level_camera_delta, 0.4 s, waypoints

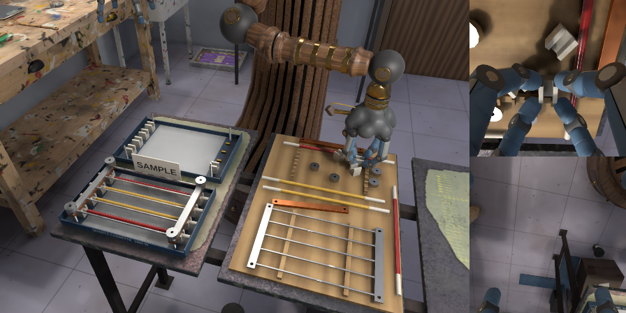R -419 493 1439, 0 100 0, 63 0 -77, 195, tips 0 -110 179, 109 0 179, 0 109 179, -109 0 179. L 359 689 796, 0 100 0, -50 0 87, 28, tips 0 24 178, 23 1 178, 1 -24 178, -24 0 178. Camera 730, 0 65 76, 100 1 0

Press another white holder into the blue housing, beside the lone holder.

R500500500500500500500 L500486500500500500484t500492496i486500493m499512494r514500493
